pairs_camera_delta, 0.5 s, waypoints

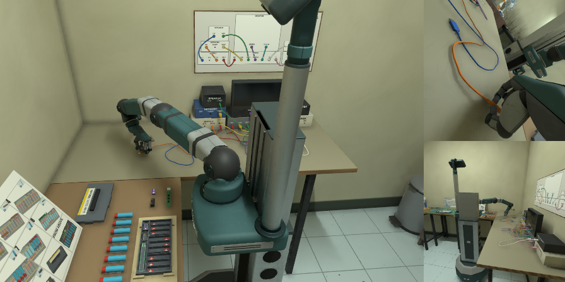R -335 61 1445, -14 93 33, 83 29 -47, 0, tips 18 37 105, 20 56 107, 7 45 64. Base. Camera 1633, 2 -86 -51

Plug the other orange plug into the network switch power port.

position x=+22 y=-17 z=-31 rotation rx=+1.8 ry=-43.0 rz=+6.3 thumb thumb_x=+1 thumb_y=+10 thumb_z=-5 index index_x=+2 index_y=-12 index_z=-7 middle middle_x=+0 middle_y=+0 middle_z=-1 | base forward=+0 left=+0 turn_left=+0.0
